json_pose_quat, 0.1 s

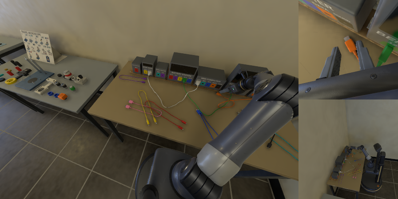R 650 -186 56, 35 35 -87, 70 -72 -1, 31. Base. Camera 13 176 593, 58 19 -79, 31 -95 0
{"arm": {"position": [0.650, -0.186, 0.056], "rotation": [0.100, -0.897, -0.362, -0.234], "gripper": 0.031}, "base": [0.000, 0.000, 0.000]}

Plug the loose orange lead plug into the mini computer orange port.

{"arm": {"position": [0.652, -0.185, 0.040], "rotation": [0.094, -0.897, -0.359, -0.238], "gripper": 0.028}}
